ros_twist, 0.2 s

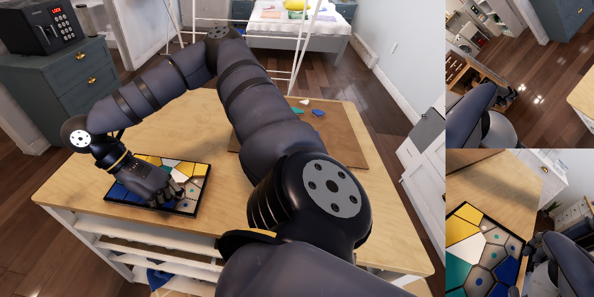R 362 -250 47, 0 0 -100, -97 -24 0, 35, tips 15 12 110, 15 80 110, 6 44 71, -10 42 61, -22 41 55. L 610 -9 232, 0 0 -100, -100 0 0, 96, tips 15 12 123, 21 -106 124, 4 -106 125, -13 -107 122, -28 -104 102. Base. Head -61 44. Camera 90 -73 496, 35 -63 -70, -88 -48 0

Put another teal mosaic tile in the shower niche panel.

right_twist: {linear: {x: 0.000, y: 0.026, z: 0.035}, angular: {x: 0.00, y: 0.00, z: 0.00}}
right_gripper: {position: 0.035}
right_thumb: {thumb_x: 0.000, thumb_y: 0.000, thumb_z: 0.000}
right_index: {index_x: 0.000, index_y: 0.000, index_z: 0.000}
right_middle: {middle_x: 0.000, middle_y: 0.000, middle_z: 0.006}
right_ring: {ring_x: 0.000, ring_y: 0.000, ring_z: 0.008}
right_little: {little_x: -0.002, little_y: -0.001, little_z: 0.008}
left_twist: {linear: {x: 0.000, y: 0.000, z: 0.000}, angular: {x: 0.00, y: 0.00, z: 0.00}}
left_gripper: {position: 0.096}
left_thumb: {thumb_x: 0.000, thumb_y: 0.000, thumb_z: 0.000}
left_index: {index_x: 0.000, index_y: 0.000, index_z: 0.000}
left_middle: {middle_x: 0.000, middle_y: 0.000, middle_z: 0.000}
left_ring: {ring_x: 0.000, ring_y: 0.000, ring_z: 0.000}
left_little: {little_x: 0.000, little_y: 0.000, little_z: 0.000}
cmd_vel: {linear: {x: 0.000, y: 0.000}, angular: {z: 0.00}}
head: {pan: 0.00, tilt: 0.00}
